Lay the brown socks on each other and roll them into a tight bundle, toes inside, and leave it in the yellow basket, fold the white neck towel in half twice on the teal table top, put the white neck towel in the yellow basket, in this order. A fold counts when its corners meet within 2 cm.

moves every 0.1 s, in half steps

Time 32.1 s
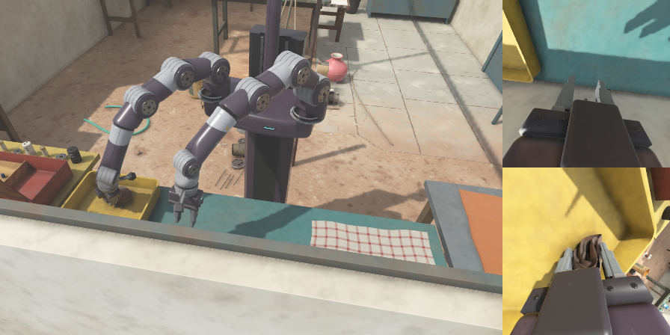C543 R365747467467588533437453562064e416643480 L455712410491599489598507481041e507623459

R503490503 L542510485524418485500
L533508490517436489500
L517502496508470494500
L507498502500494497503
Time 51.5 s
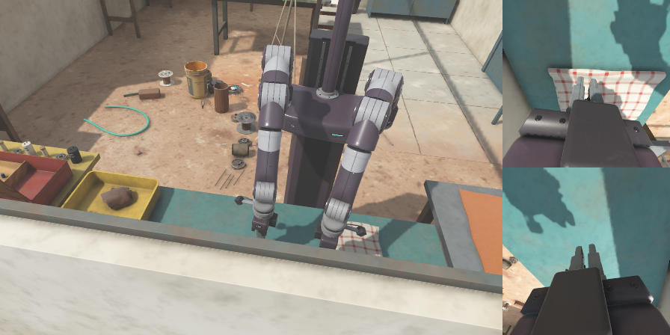C543 R517736415500600500470500404012e522625460 L569736399500600500530500595012e586621435

hold
hold
hold
B499501500
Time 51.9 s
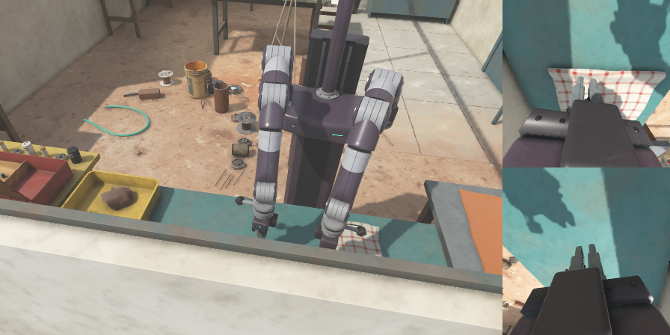C543 R517736415500600500470500404012e522626460 L569736399500600500530500595012e586621435

B494505503
B485514508
B475523514
L510494505498500501500 B466532519
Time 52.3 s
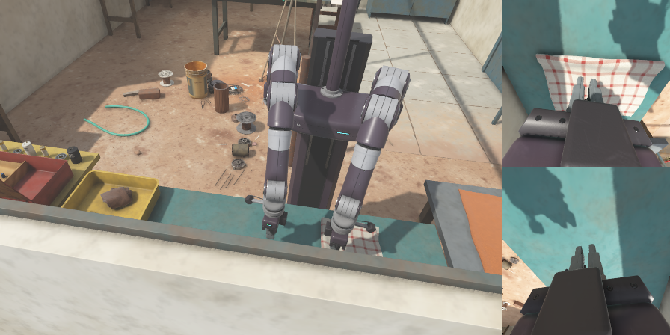C543 R529736419501600500473501404012e530625463 L581736404500600501527499596012e595621439

B459537523
R504496502 B455541524
B455541524
L497500500 B457538523
